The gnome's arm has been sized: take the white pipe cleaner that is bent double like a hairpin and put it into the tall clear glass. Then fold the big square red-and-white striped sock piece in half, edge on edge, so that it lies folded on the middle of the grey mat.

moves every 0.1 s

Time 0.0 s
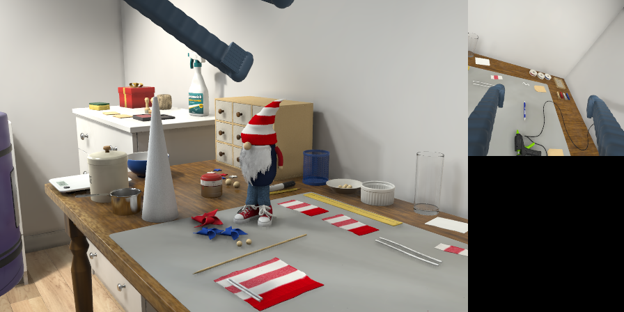C511 R515495409588547500522459412190e391348444

R500499500
R500501502499498501500
R500504504497495502500
R499509508493489503500
R498516512489483505487
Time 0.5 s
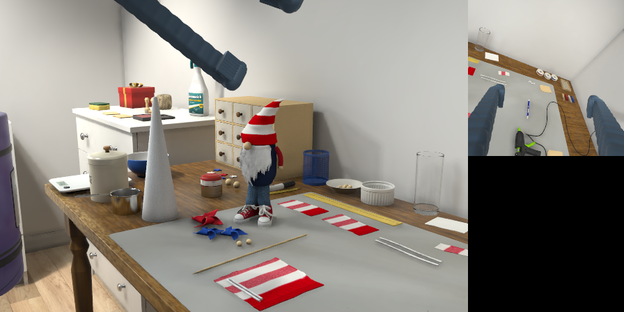C511 R514498411586551506534453418185e392348443

R496522513486479507500
R494526515484475509489
R493528514483473509500
R493528512483473509490
R492528512483473508500
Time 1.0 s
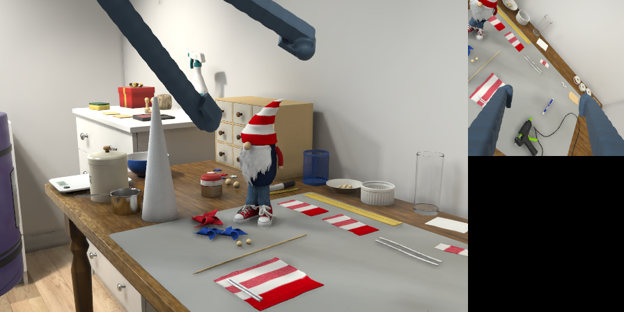C511 R511513419569568525572442461156e398351437

R493527513483473508490
R494525514484472507500
R495524514484472507489
R496523513484472507500
R498522514484472507490
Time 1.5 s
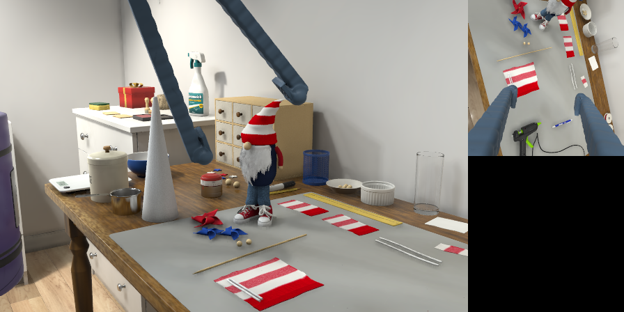C511 R509527426543585531584450521130e409355437

R499521514484472506500
R498520514484472506489
R497519512485472506500
R497520510485471506490
R496520509485471507500
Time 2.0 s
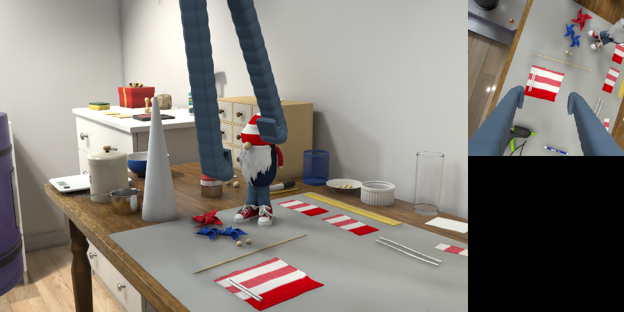C511 R508539432517596520562474574104e423359445

R495520508485472507489
R494519505485472507500
R492519503485472507489
R492519502485472507500
R493519502485472507490
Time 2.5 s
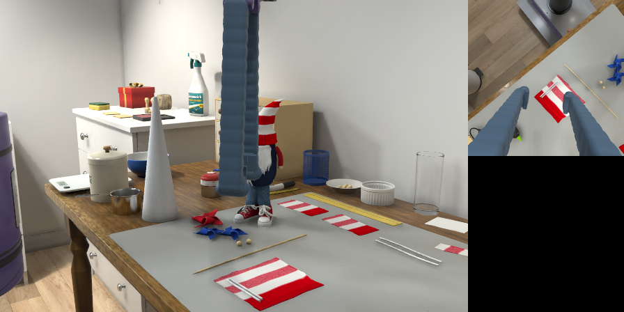C511 R505550435498600496516505599076e437364457

R495519501485471508500
R496518501485471508490
R497518503485471507500
R498518504486471507489
R500517506487471507500
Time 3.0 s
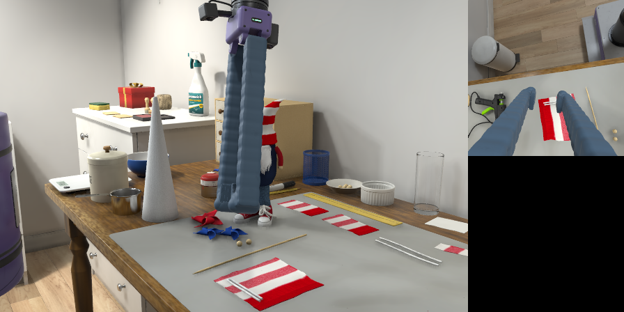C511 R504561437493594466461529587050e450371473

R501517507487471508490
R501516508487470508500
R501516509487470508489
R500515508488471508500
R500514507488471509497
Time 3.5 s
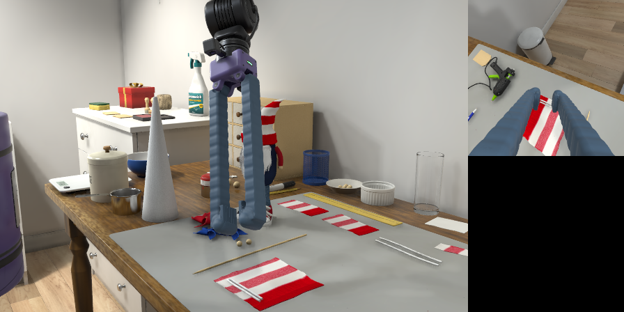C511 R505570442505582443418535545026e461381493

R500513504487471509500
R500513501487471509500
R500512499487471510500
R500510496487471510500
R500510496488471510500
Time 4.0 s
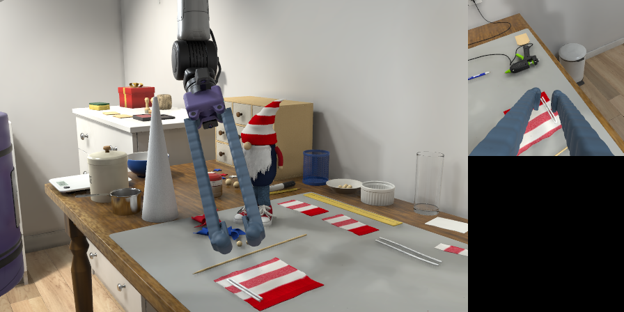C511 R505577442523570433403524492026e470395510

R500510496488471510500
R501511498489473509500
R501511501491475508500
R500509502493480506500
R498507503496487504500
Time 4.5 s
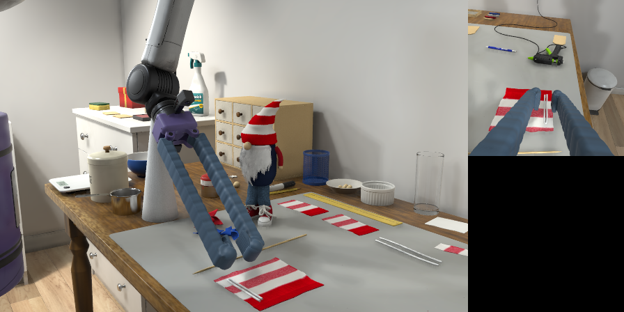C511 R505584442545563436418502443026e479411516

R499503503498493502500
hold
hold
R499499499500500500500
hold
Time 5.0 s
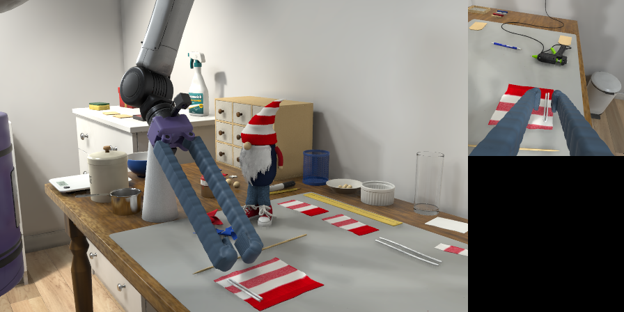C511 R505585443547563438420500440026e481413517

hold
hold
hold
R499497499
hold
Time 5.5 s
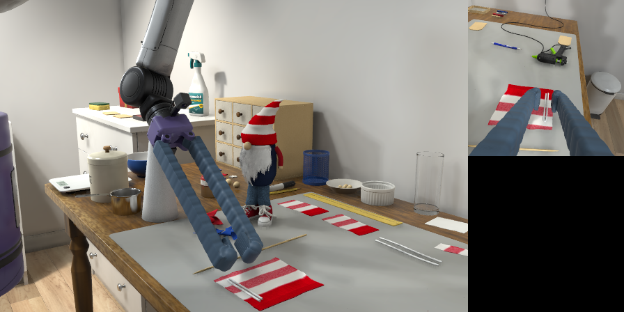C511 R505584443547563438420500440026e480413516

hold
hold
R498502501
R496507502500500500491
R495512502
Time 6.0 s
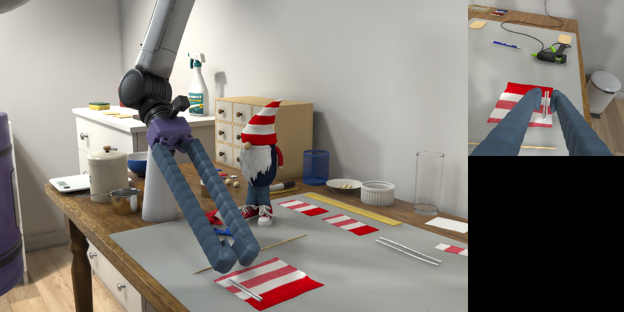C511 R504586443547563438420500440017e481415517

R494515503
R495514503
R497511502
R499507500
R499504499
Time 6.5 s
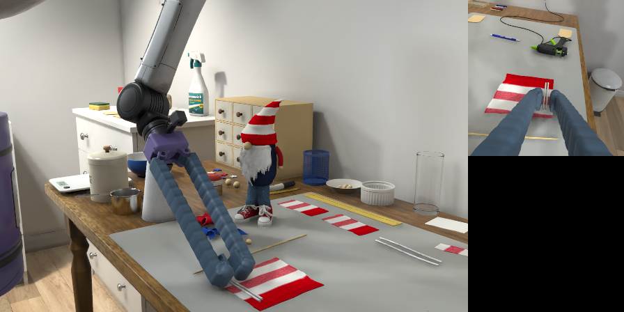C511 R503593444547562437420500440017e485424521

hold
hold
R499500499500501501494
R499500500500501501492
hold
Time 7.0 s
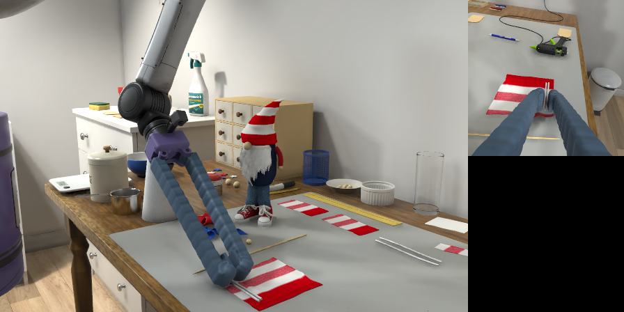C511 R503593444546563437419500441008e484424521

R499500499500500500497
hold
hold
R498497499
R498494499
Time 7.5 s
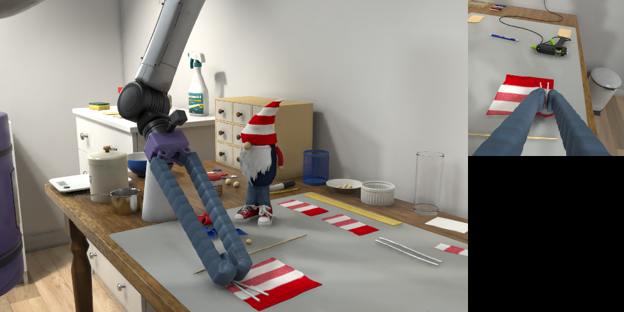C511 R502592444546563437419500441004e484424521

R500489499500500501510
R500486499
R499484500500500500496
R499485500
hold
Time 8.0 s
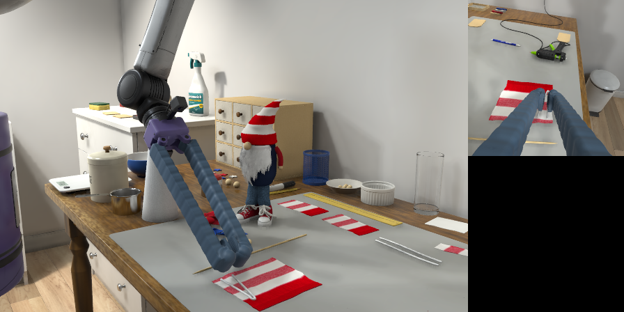C511 R502586444546563438420500441006e481416520

R500496499
hold
hold
hold
hold
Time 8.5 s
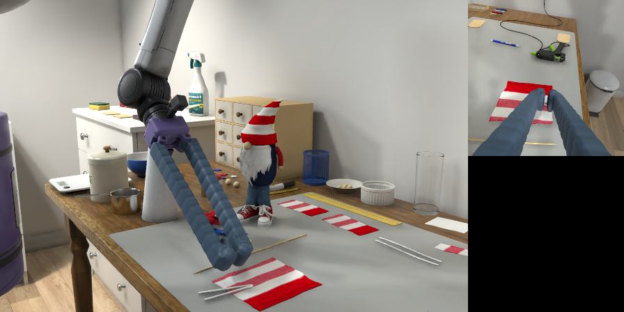C511 R503586444546563437420500441006e480415519

hold
hold
hold
hold
hold
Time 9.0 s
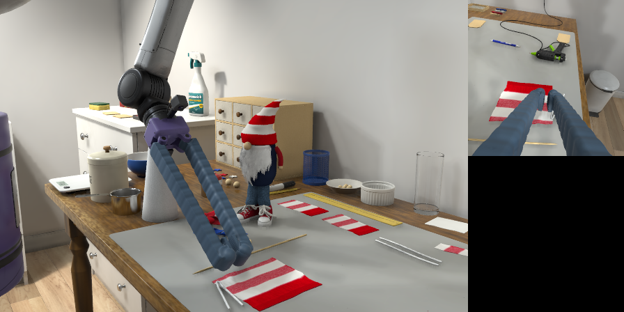C511 R503586444546563437420499441006e480415520

hold
hold
R497499498500503500500
R495499497500506500507
R492499496499510500500
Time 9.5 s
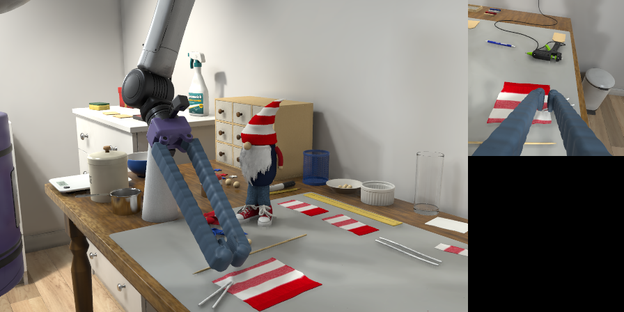C511 R501586443542563435416499446013e480414520

R489501494499514499508
R489503494499517499500
R490505495500518500500
R492507497500517500500
R495508498500514500500
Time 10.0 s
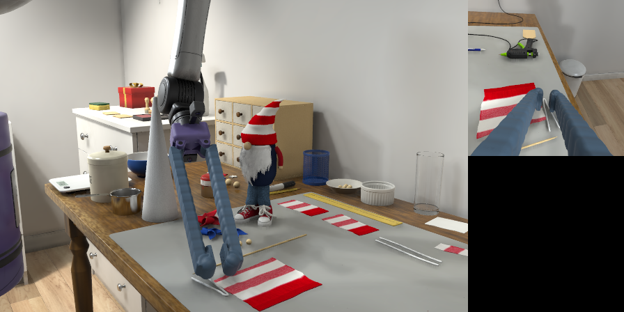C511 R497588441523562425404500471015e479416523

R498509500500509500500
R498509500500505500500
R498506499
R500503499
R500503499
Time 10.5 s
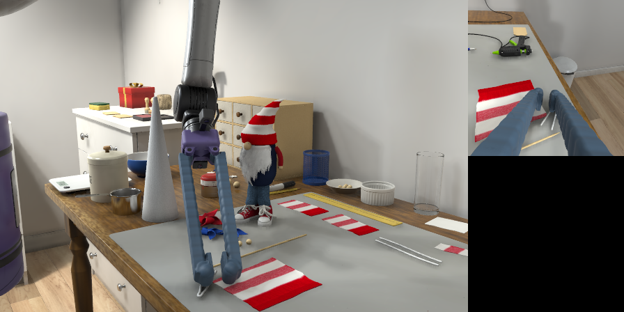C511 R496592441515561422402499480015e481419524

hold
hold
hold
hold
R499500499
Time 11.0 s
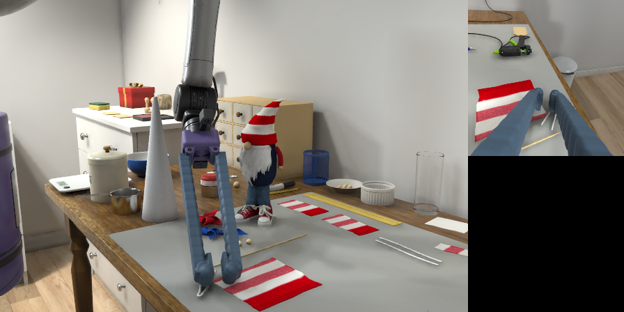C511 R496592441515561423402499480015e481419523

R499497499501500499500
R499491499501502498500
R498485499502505497500
R498481499505511495500
R497480499507518493500
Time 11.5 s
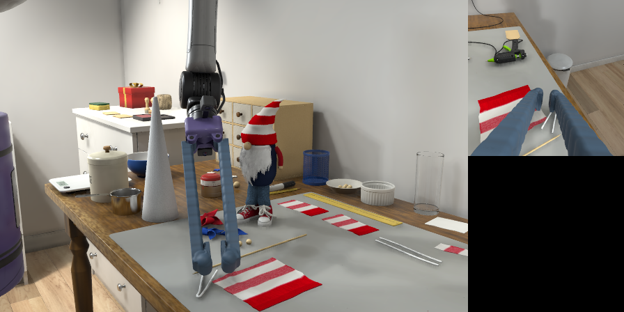C511 R495586441510565425400506492015e478412519

R497481499509524491500
R498483500510528489500
R499485498510531490500
R498488497509532491503
R496492496507532492500
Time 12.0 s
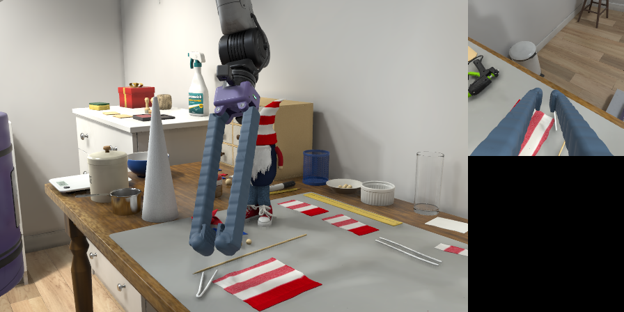C511 R495578440485577439414521547018e473396500

R494494497506533494500
R493496498505533496500
R492497499505533497500
R491498501506533498500
R492498502506533499500
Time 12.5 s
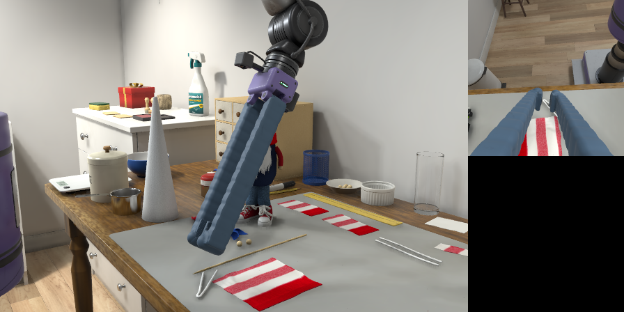C511 R491577440459585466460517590018e475396479

R494498502507533500500
R496497502507533500500
R497496500507534500500
R497497499508534500500
R498498498508533500500
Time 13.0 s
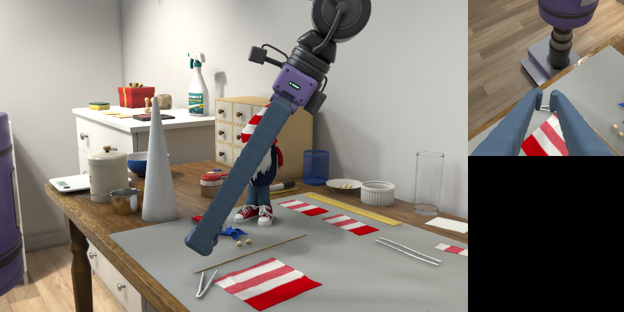C511 R489576440450586507522504598018e476401452

R499499497508533501500
R499500497508533501500
R498502497509533502503
R497503498509532503500
R499505498510532503500
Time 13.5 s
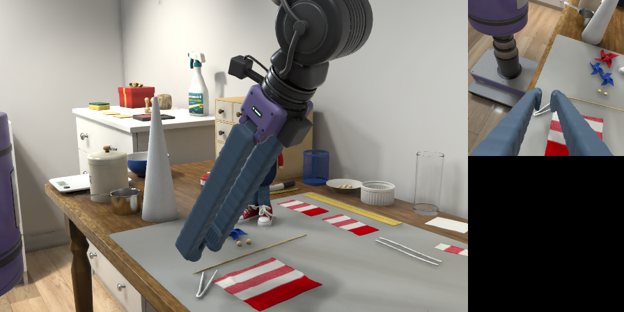C511 R489577439464580548574493567021e469407423

R499506500510532504500
R499505500510532505500
R499506501510532506500
R500507501509532506500
R500507500508529506500
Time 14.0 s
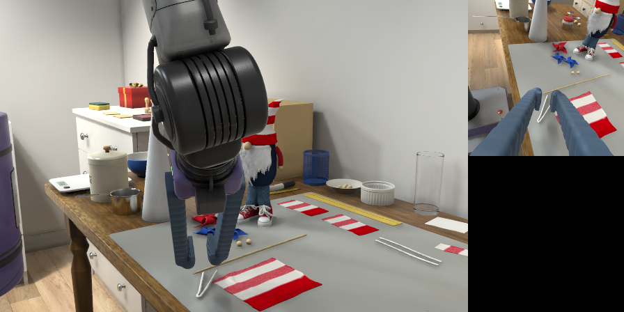C511 R489582439495566575599495511021e458416396

R500506500507526506500
R500504500506519504500
R499502499503511503500
R500500500501505502500
hold
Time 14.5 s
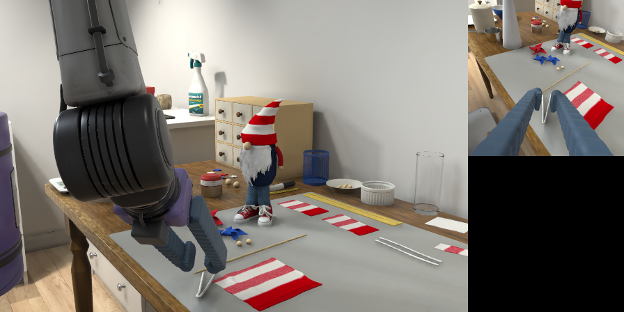C511 R489584439511560579599501486021e450420385

R500499500
hold
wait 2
R500499500
R500499501
hold
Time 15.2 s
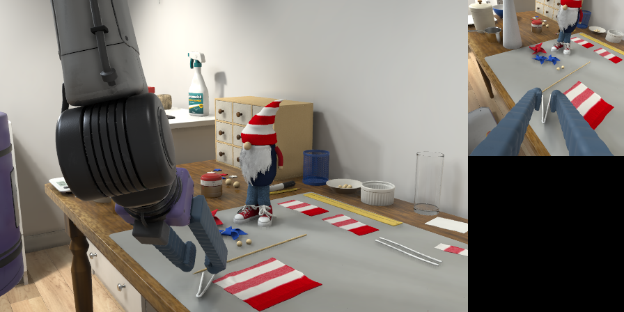C511 R489584439510561579599501486021e450420385

R500499500
hold
hold
R500503499
R500507498500501499495
R500513497
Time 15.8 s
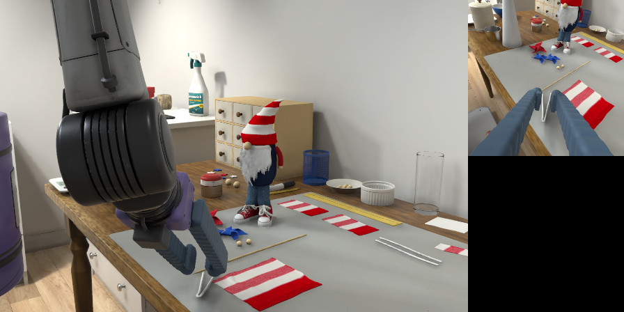C511 R489586438511560579599501486018e450422384

R499516496500501499500
R499516497
R500512498
R500508499
R500504500
